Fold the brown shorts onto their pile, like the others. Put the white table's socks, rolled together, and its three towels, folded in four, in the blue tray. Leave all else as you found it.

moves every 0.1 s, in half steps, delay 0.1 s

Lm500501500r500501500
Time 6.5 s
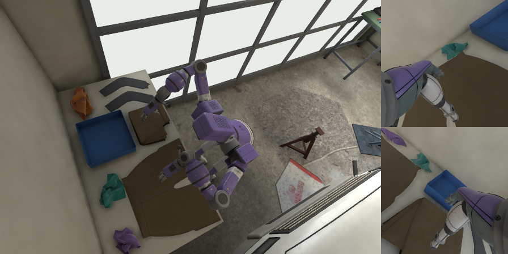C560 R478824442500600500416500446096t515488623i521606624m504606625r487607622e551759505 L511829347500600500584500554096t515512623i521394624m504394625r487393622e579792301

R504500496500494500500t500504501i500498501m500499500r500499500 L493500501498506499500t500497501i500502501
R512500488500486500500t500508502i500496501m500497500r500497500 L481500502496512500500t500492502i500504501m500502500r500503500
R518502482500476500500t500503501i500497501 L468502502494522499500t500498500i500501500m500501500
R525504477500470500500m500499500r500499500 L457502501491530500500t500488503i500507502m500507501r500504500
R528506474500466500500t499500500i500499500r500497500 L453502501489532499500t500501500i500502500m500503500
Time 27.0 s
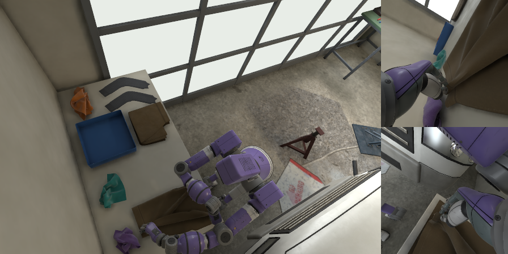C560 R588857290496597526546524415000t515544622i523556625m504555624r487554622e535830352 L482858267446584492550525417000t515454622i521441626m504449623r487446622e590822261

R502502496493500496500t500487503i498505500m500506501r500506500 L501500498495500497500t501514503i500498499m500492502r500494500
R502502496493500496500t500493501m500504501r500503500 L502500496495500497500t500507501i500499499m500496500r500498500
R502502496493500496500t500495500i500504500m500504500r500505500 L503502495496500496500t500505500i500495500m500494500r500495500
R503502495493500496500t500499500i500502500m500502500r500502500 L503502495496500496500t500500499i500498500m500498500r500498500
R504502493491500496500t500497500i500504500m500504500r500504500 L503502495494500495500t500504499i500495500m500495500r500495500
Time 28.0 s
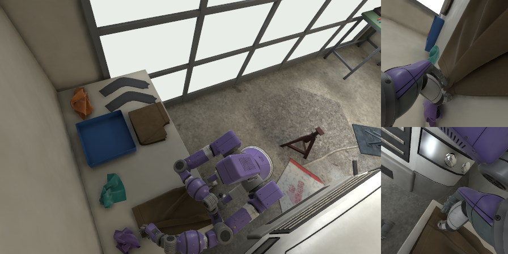C560 R591859284507600505547501412024t515527625i521566625m504567625r487567622e535839358 L485859262455587479552506415025t515473624i521433625m504433625r488433622e589817262

R511504478484500492500t500497500i500502500m500502500r500502500 L507502481487500491500i500498500
R510502480484500492500i500502500m500502500r500502500 L509500482488500492500t500502500i500498500m500498500r500498500
R511500478487500494500 L510500480491500496500
R510502476491500496500t500498500i500502500m500502500 L510500480495500497500t500502500i499498500m500499500r500499500
R512502477493500496500m500501500 L510500480497500496500i500499500m500499500
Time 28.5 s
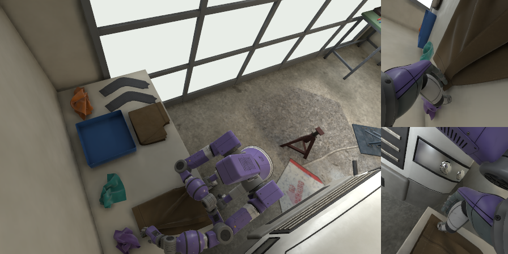C560 R593859279513599494547488413030t515525624i521569625m504569625r487570622e537843360 L487859258459587471552496415030t515476624i521430625m504431625r488430622e588815262

R511502478493500496500m500501500r500501500 L510498480497500496500m500499500r500499500
R511500478493500496500 L510498480496500498500
R511500478493500496500 L511498478496500498500
R509500482493500496500 L509500482496500498500
R506500487 L505498489
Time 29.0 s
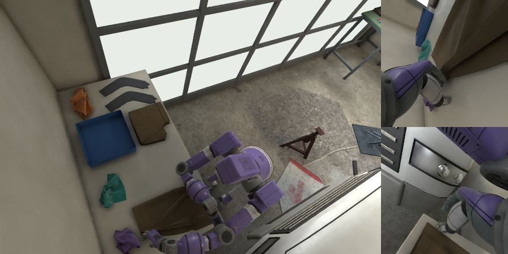C560 R596859272516598487547481414032t515523624i521570625m504571625r487571622e539845357 L490858252461587469552492415032t515477624i521429625m504430625r488429622e589814260

L503500495
hold
hold
hold
R496478504502502501500 L504480500504500497500
R489456508505504503500i500501500 L512462499506500496500
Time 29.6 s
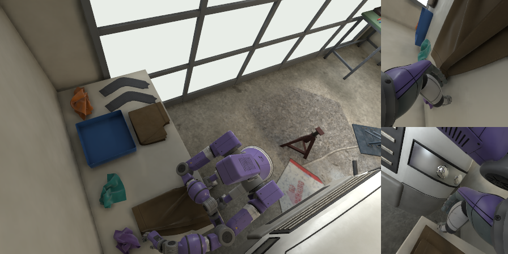C560 R597859271517598486547480414032t515523624i521570625m504571625r487571622e540846356 L490858251462587468552492415032t515477624i521429625m504430625r488429622e590814260

R476438517508508506500 L518450500509500495500
R463432529509514509500t500499500m500501500r500501499 L522452504510498494500e512472481
R450440542507518508500 L523464512510500494500
R444454555504520504500r500501500e463462544 L524478519507500495500
R439466561504522504500 L522488522507500495500
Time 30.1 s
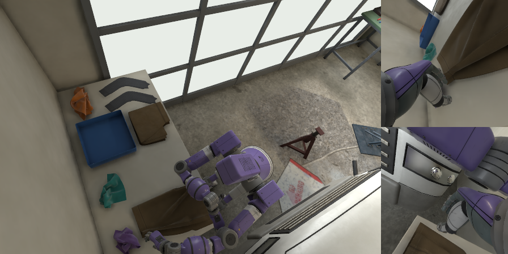C560 R589845277511599490539487409033t514523624i521571625m504571625r487572621e535836356 L495848252466590474552495415032t515477624i521429625m504430625r488429622e593808256

R438470563504520506500t501499500i500501500m500501500 L521488521506502496500
R438476563502518505500 L521490521506502496500
R438480563503518504500t500499500r500501500 L521494521506500496500
R434482566504518504500 L520496523506500496500
R436484562504518504500t500499500 L519498520504502496500
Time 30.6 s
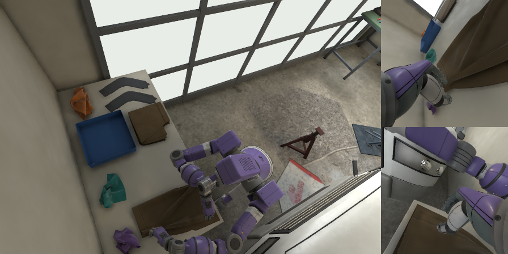C560 R573838294505599491522490403035t515522624i521572625m504572625r487572622e527830374 L501845258469593479551498414032t515477624i521429625m504430625r488429622e598809251

R434486561504522504500 L522498520504502496500
R431488562505526503500t500499500i500501500m500501500r500501500 L523500520507502495500
R431488559504528500500 L527502522507502495500e519500485
R427488558504530500500t500499500i500501500m500501500r500501500 L529504523507502495500e517496484
R426490555504532500500t500499500i500501500m500501500 L531504524505502494500e519502485
